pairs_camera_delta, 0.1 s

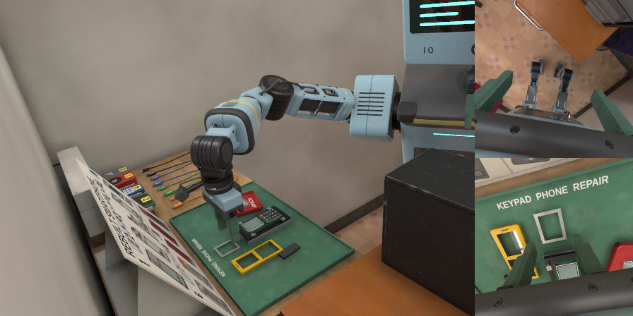R -21 171 855, 16 88 44, -51 -31 80, 50. L 519 -67 706, 15 88 45, -87 -10 48, 110. Base. Camera 1427, -15 -88 -45

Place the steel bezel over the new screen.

R: position x=-8 y=+14 z=-1 rotation rx=-0.2 ry=-0.1 rz=+0.3 | L: position x=+0 y=+0 z=+0
